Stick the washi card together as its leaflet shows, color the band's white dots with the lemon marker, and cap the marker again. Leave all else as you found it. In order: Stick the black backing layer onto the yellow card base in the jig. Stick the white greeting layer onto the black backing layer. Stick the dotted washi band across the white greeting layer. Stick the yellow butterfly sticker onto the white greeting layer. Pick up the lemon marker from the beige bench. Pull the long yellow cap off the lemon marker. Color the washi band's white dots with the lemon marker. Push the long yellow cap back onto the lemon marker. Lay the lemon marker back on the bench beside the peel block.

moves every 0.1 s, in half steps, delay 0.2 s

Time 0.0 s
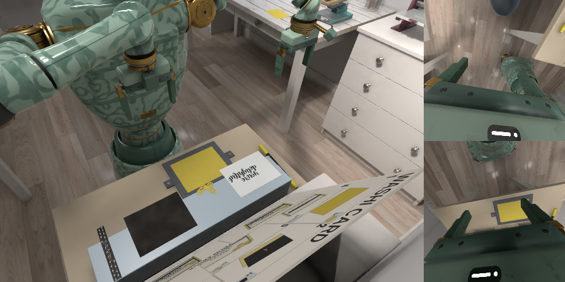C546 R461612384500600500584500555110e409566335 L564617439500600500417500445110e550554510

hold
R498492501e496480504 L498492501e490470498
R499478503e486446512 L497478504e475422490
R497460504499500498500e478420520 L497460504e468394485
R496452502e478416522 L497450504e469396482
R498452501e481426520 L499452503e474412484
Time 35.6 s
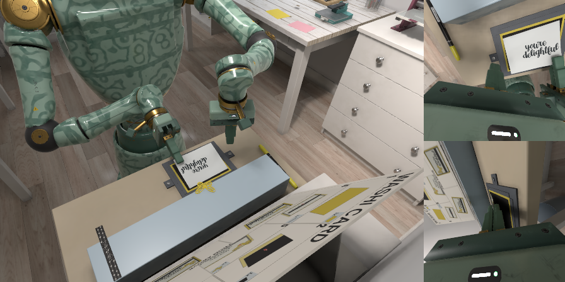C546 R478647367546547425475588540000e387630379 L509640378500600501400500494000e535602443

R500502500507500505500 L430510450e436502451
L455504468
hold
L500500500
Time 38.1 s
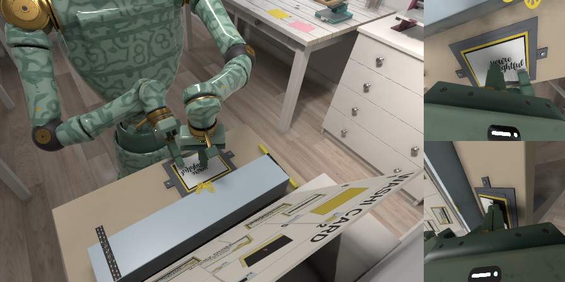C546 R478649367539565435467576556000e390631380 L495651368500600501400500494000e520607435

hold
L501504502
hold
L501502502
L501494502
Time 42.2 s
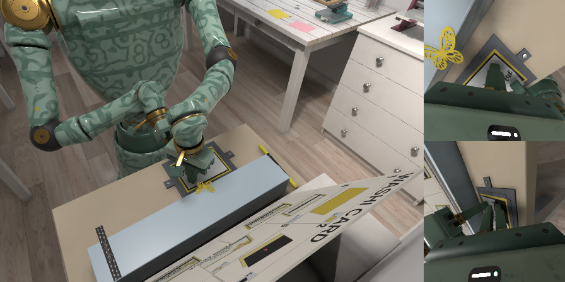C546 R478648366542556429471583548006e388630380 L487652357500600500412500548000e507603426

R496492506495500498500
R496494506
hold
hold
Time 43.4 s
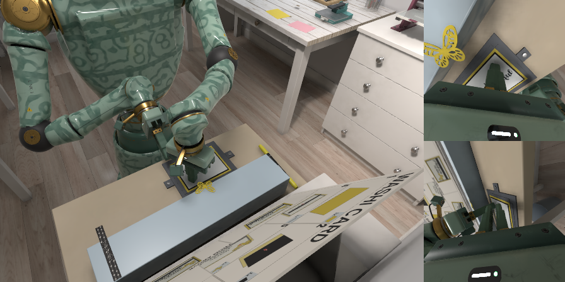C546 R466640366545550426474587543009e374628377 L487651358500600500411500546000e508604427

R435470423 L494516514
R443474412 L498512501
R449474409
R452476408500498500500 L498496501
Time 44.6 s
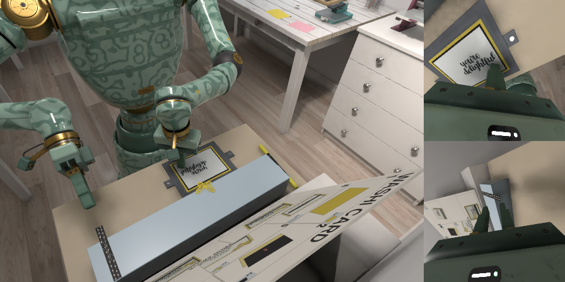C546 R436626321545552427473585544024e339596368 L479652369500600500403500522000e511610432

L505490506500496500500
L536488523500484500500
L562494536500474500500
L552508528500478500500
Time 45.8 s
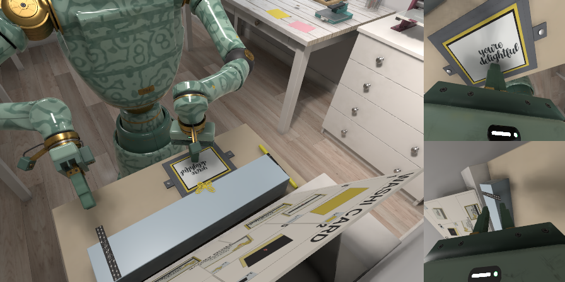C546 R436626321545552427473585545024e339596368 L489651375500600500400500506000e524610439

L518516513
L501512502
L500506500
L500496500
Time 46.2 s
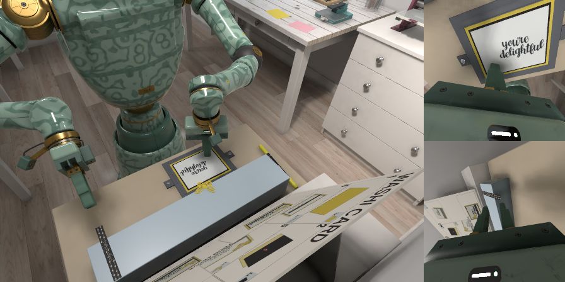C546 R436626322545552427473585544024e339596368 L497652380500600500400500494000e528611444

L500486500
hold
L498492501
hold
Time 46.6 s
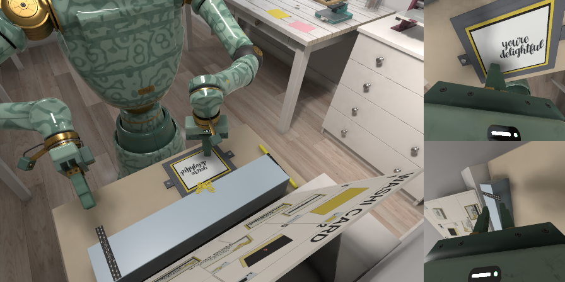C546 R436626321545552427473585545024e339596368 L497650380500600500400500494000e528610443

hold
R502508495488500493500 L536484518
R504516489477500485500 L572470533
R506518490471498483500e495524516 L590464542e561480550
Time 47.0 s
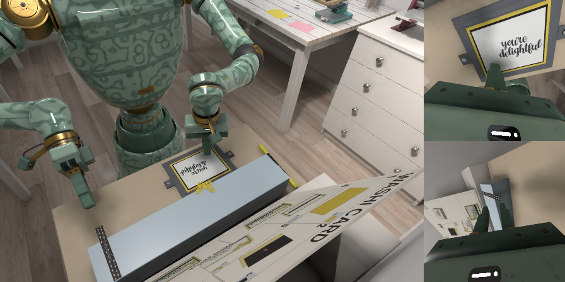C546 R436627321545549426474587542024e339597369 L499649381500600500400500495000e531609444

R505518491471498483500e498526514 L590464542e555480553
R504518489471500481500 L588466543e553478552
R504518489471500481500 L590466542502498499500e548474552
R504516489471498481500 L590464542e544472552
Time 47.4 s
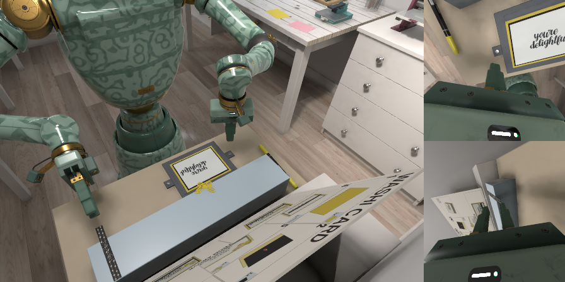C546 R437631318551527418486596523024e339603372 L518642390500600499400500495000e543605455

R505516488471498483500 L585466541e537474548
R510514484478500486500 L553478525
R514510479484500490500 L518492509
R514504475491500495500
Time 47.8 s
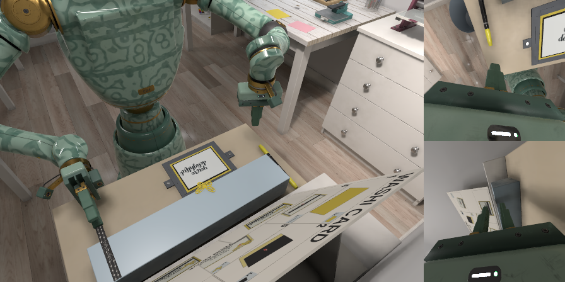C546 R439635316554504416498600504024e342611375 L534635397500600500400500494000e550600465

R513502476
R508498485
hold
R500498500
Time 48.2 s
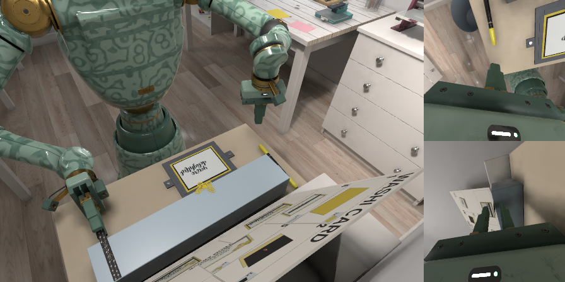C546 R442636311554500416500600500024e345613375 L534635397500600500400500494000e550600465

hold
R501498502500500500476
hold
hold
hold
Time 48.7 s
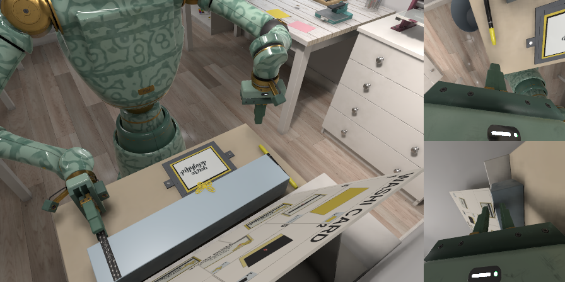C546 R442635311554500416500600500007e345613374 L534635397500600500400500494000e550600465

hold
R499498498506500504500
R499496498512500507500
R499494498516500510500
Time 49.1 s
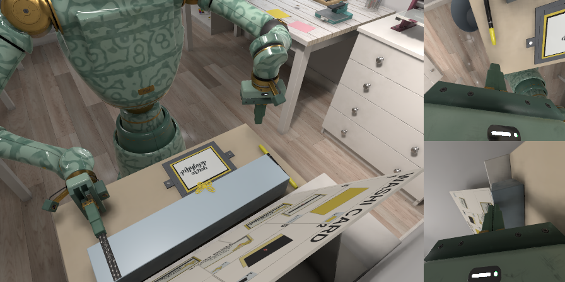C546 R442635311554502416499600502000e345613374 L534635397500600500400500494000e550600465

R500494500516500510500
R500496500510500506500
R500498500
hold
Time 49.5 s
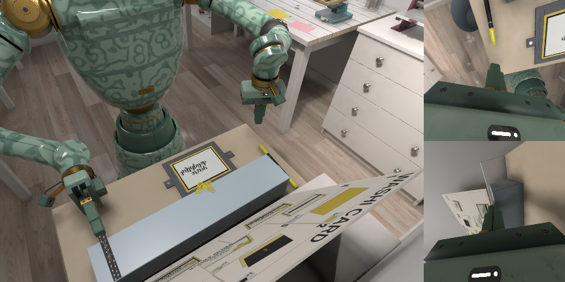C546 R442634311553514416493599512000e344609372 L534635397500600500400500494000e550600465

hold
R499486498513500509500 L501498502
R501472497526500516500
R505460491530500521500
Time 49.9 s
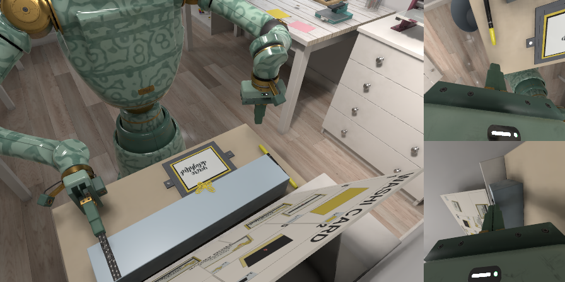C546 R442634310553518417491598515000e344608371 L534635397500600500400500494000e550600465

R507456488530500521500
R513448482529500517500
R517442476522500514500
R519440475513498509500
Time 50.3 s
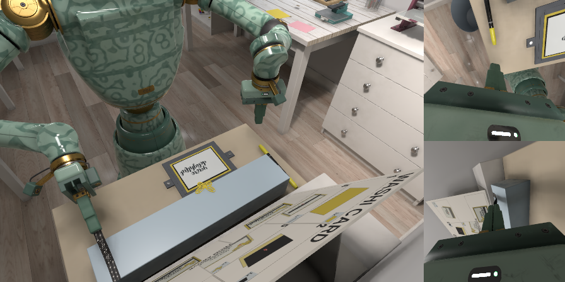C546 R444624308548542423478591535000e346598365 L534635397500600500400500494000e550600465

R514442479e519468480
R504450494
R497460504
R496476506
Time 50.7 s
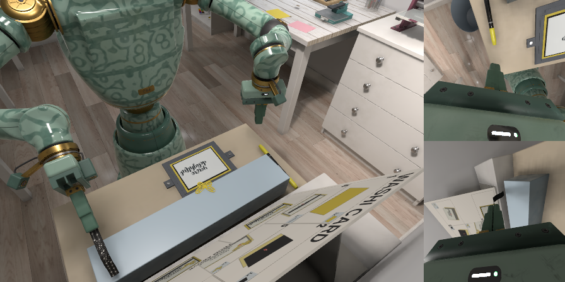C546 R446612304547548426474588540000e350591360 L534635397500600500400500494000e550600465

hold
hold
hold
R503500530500486500500
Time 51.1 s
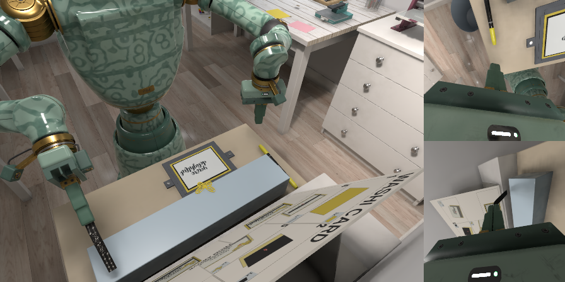C546 R446609304547548426474588540000e350590360 L534635397500600500400500494000e550600465

R509500558501470502500
R511498573501462502500
R512500574503460501500
R512500574503460501500
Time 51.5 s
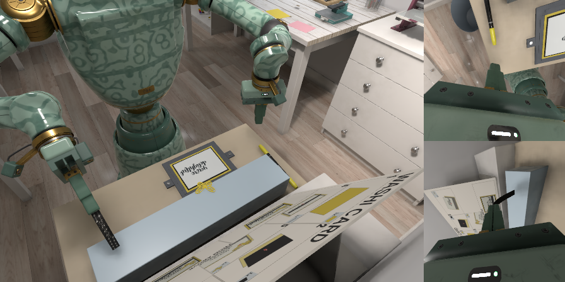C546 R448609314559549435467587536000e344588362 L534635398500600500400500494000e550600465

R512500574504460503500
R517502574502460504500
R520504573501460502500
R526504570503460501500
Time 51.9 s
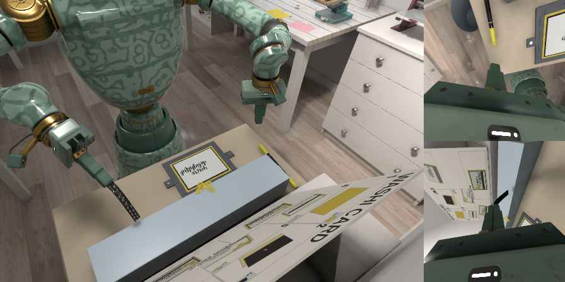C546 R450610329573551455456586526000e339585365 L534635398500600500400500494000e550600465

R532506569503460501500
R539510565501460502500
R544512563501460502500
R552514561501462502500
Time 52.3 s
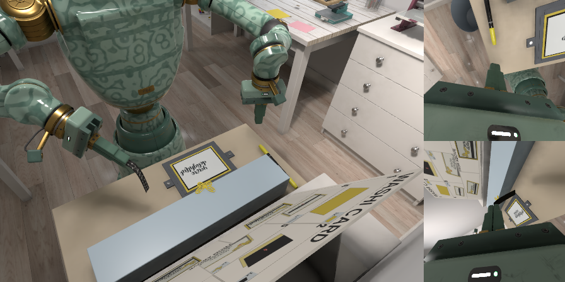C546 R457612343582552478449585513000e340585364 L534635398500600500400500494000e550600465

R559518560501462502500
R562518558501462502500
R563518556499460503500
R563520556499460503500
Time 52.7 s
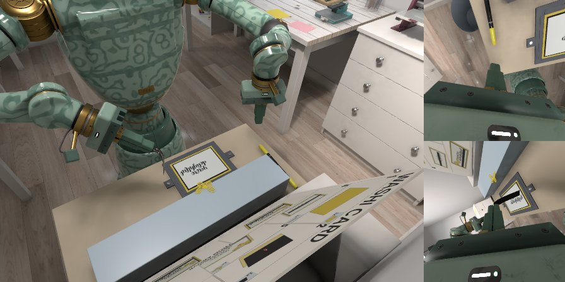C546 R469615355584554501446584499000e351588359 L534635398500600500400500494000e550600465

R563520556501462502500e575514481
R563520556501462502500
R562518554499462503500
R561520552499462503500
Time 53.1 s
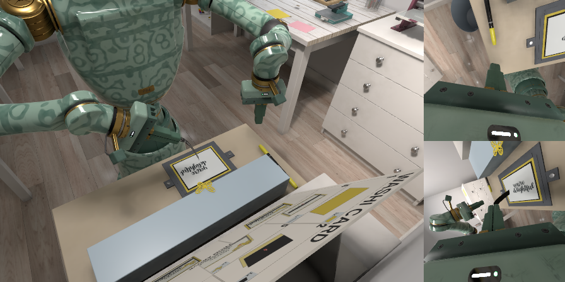C546 R483620367579555525447583483000e367591355 L534635397500600500400500494000e550600465

R558518549498466501500
R536512531500478500500
R511502513500492500500
hold
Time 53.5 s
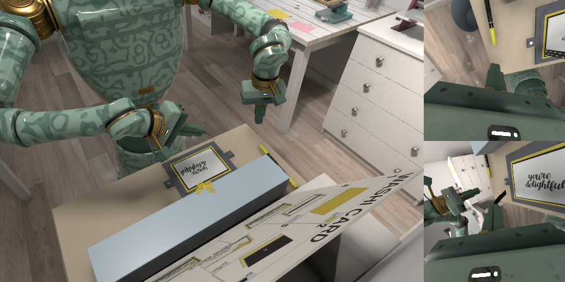C546 R495624377571556543452583471000e383596355 L535635398500600500400500494000e550600465

hold
R494514496497500504500
R488528493494500510500
R484530490494500510500
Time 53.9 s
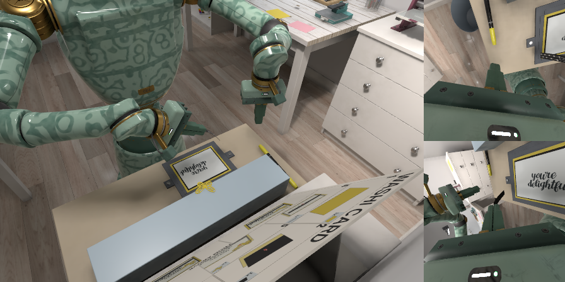C546 R494625377570557543451582470000e383596355 L535635398500600500400500494000e550600465

R482522491495500507500
R482516491496502506500
R482512491496500506500 L496500496
R485506492 L482506469
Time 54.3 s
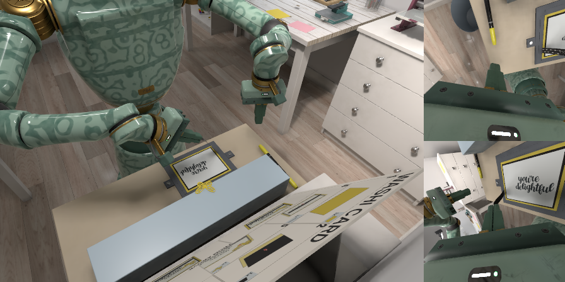C546 R491630374566563540446578467000e382595355 L534635398500600500400500494000e550600465

R488502493 L465514439
L457518423
L454518420e443514426
L455516422e436514429
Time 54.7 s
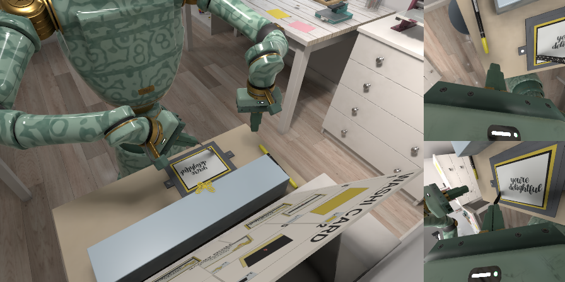C546 R488631373565564540445576466000e380595355 L529638387500600501400500494000e544601455

L457516427
L472510453
hold
hold
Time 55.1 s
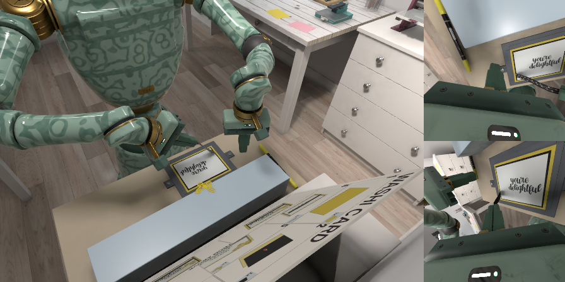C546 R488631373565564540445576466000e380595355 L520641373500600501400500494000e532603442

hold
R493500499
R490500498
R493498499
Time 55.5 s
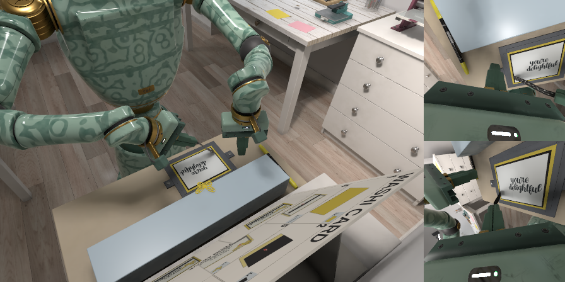C546 R488631373565564540445576466000e380595355 L521641373500600500400500494000e532603442

hold
hold
R488510495
R479522490e481504503
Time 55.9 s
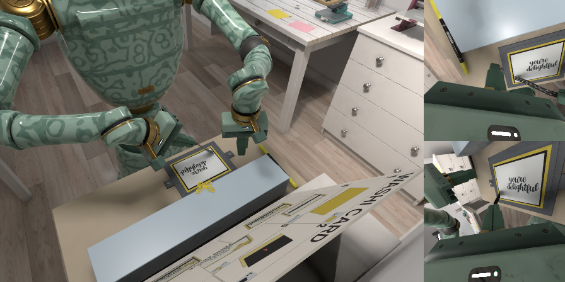C546 R487631372565564540445576466000e379595355 L521641373500600500400500494000e532603442

R479530488
R481534489
R485532492
R488528493
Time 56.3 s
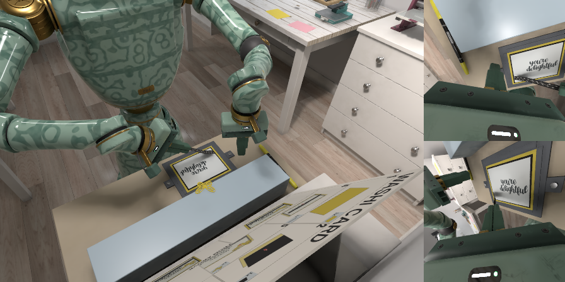C546 R483637370565564540445577466000e375597356 L521641373500600500400500494000e532603442

R489526496
R492526497 L493502504
R495530498 L461514517
R495532498 L428528531
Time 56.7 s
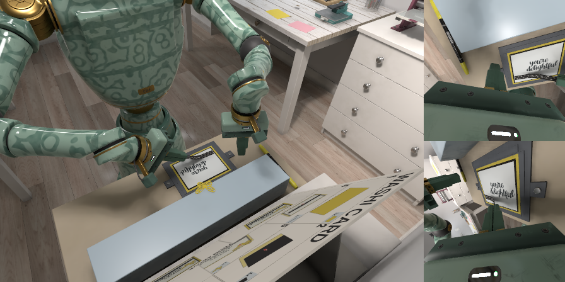C546 R481643369565564540445576466000e373600357 L520642373500600500400500494000e532603442

R496522500 L409536538
L412538539
L440534527499500503500e485534510
R500500500 L470528512
